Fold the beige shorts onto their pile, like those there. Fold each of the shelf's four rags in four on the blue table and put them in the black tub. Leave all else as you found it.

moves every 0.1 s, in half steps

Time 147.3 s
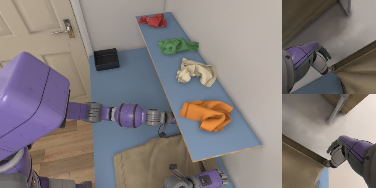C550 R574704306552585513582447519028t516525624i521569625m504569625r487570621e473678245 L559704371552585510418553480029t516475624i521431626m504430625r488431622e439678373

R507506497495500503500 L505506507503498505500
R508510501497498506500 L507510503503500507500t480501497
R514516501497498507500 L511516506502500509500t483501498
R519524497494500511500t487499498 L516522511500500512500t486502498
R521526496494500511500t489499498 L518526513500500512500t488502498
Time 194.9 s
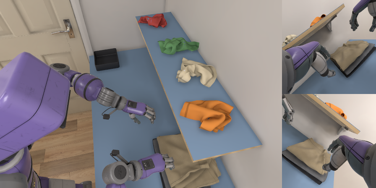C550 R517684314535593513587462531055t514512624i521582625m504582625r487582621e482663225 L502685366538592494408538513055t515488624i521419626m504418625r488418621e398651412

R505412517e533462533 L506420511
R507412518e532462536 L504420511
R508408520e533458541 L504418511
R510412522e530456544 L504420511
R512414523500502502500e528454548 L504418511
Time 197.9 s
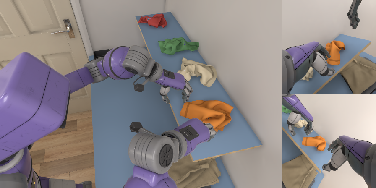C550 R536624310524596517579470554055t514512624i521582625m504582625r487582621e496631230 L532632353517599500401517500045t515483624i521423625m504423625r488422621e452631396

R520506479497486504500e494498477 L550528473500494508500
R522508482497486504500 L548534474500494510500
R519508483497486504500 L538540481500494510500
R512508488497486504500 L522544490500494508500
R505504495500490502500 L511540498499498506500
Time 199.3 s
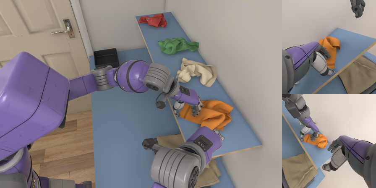C550 R541626305518597518571474566055t514512624i521582625m504582625r487582621e494631225 L541645348507600500400507495044t515482625i521423625m504423625r488422621e459634386

hold
Lt500495500i500505500m500504500r500505500
hold
Li500505500m500504500r500505500
Lt500494499i500505500m500504500r500505500
Li500505500m500504500r500505500
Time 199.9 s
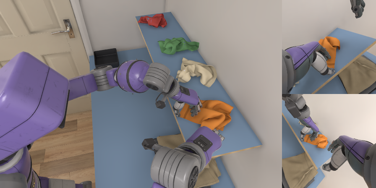C550 R541626305518597518571474566055t514512624i521582625m504582625r487582621e494631225 L541645348507600500400507495037t515481625i521429625m504428625r488429621e459634386

Li500505500m500504500r500505500
Lt500496500i500505500m500504500r500505500
Lt500496500i500505500m500504500r500505500
Lt500496500i500505500m500504500r500505500
Lt500495500i500505500m500504500r500505500
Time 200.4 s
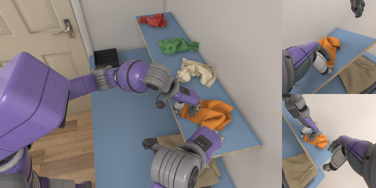C550 R541626305519597518571474566055t514512624i521582625m504582625r487582621e494631225 L541645348507600500400507495027t515477624i521437625m504434625r488437622e459634386

Lt500494500i500505500m500504500r500505500
Lt500494500i500505500m500504500r500505500
Lt500493500i500505500m500504500r500505500
Lt500493500i500505500m500504500r500505500
Lt500493499i500505500m500504500r500505500
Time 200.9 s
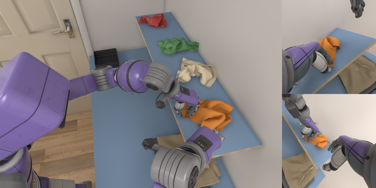C550 R541626305519597518571474566055t514512624i521582625m504582625r487582621e494631225 L541645348507600500400507495015t515472625i521445626m504440625r488444622e459634386

Lt500492499i500506499m500504500r500505500
Lt500493499i500506499m500504500r500505500
Lt500494500i500505499m500504500r500505500
Lt500495500m500505500r500504500
Lt500494500m500505500
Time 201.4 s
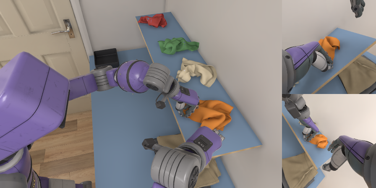C550 R541626305519597518571474566055t514512624i521582625m504582625r487582621e494631225 L541646348507600500400507495001t515465625i521452625m504447625r488452622e459634386

Lt500493500m500505500
Lt500493500m500505500
Lt500492499
Lt500491499
Lt501488497i500504499m500502499
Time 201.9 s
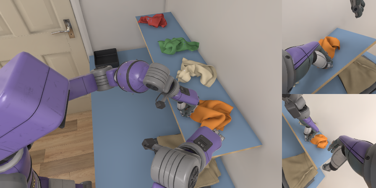C550 R541626305519597518571474566055t514512624i521582625m504582625r487582621e494631225 L541645348507600500400507495000t515461626i521451625m504452626r488453622e459634386

Lt503474488i499513494m501507496
Lt505461478i497522489m501511493
Lt507459475i498524487m501512492
Lt507459476m501512493
hold
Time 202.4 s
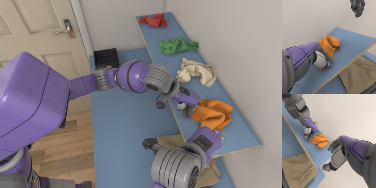C550 R541626305518597518571474566055t514512624i521582625m504582625r487582621e494631225 L541646348507600500400507495000t514455624i522451625m504454625r488453622e459634386

hold
Lt507463478m502511494
hold
hold
L500504500
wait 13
L498498500
L498490502
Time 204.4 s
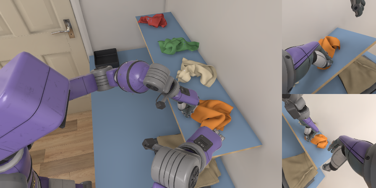C550 R541626305518597518571474566055t514512624i521582625m504582625r487582621e494631225 L541646348507600500400507495000t514453623i522450626m504454625r488453622e459634386

L495480503500502498500
L493472507500504498500
L490470508500506498500
L488470512498508498500
L487472518498512498500e486484522
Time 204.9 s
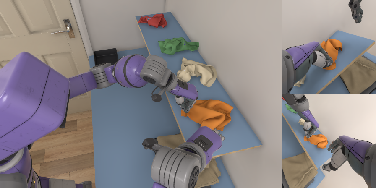C550 R541626305518597518571474566055t514512624i521582625m504582625r487582621e494631225 L539639350509600500400509499000t514453623i522450626m504454625r488453622e458632388

L488476522500516500500
L487480524500516500500t501503501i499500500m500495501r500496500
L487482526500516498500
L487486526500514498500t500503500i499500500
L487490526498512500500t500499499i500503499m500498500
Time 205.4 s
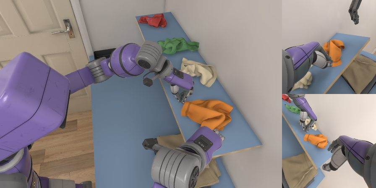C550 R541626305518597518571474566055t514512624i521582625m504582625r487582621e494631225 L536633357511599499402511514000t515457625i521448626m504450625r488449622e454629394

L490496521500510500500t500497499
L495498515500506500500
L498500510t500496499m500501500
hold
Lt500497499
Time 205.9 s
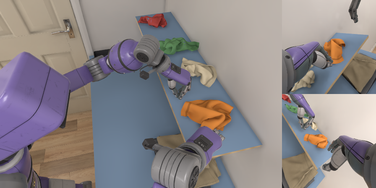C550 R541626305518597518571474566055t514512624i521582625m504582625r487582621e494631225 L534633360510599498402511519000t514457624i522448626m504450625r488449622e452630396

hold
Lt500498499
L500500498500502500500
hold
L500500500500500500500t501497499
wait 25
L503500496500496500500t500499500i500501500m500499500r500498500
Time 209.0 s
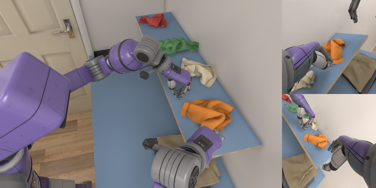C550 R541626305518597518571474566055t514512624i521582625m504582625r487582621e494631225 L534633360510599498402511519000t514458624i522448626m504450625r488449622e452630396

L510500492500494502500t500508501i501492501m500491501r500491501
L515504485500490502500t500517500i501484500m500483500r500483501
L517506483502486502500t500519499i500480500m500481500r500482500
L520508481502484502500t501513500i498491498
L522510482501484504500i498493499
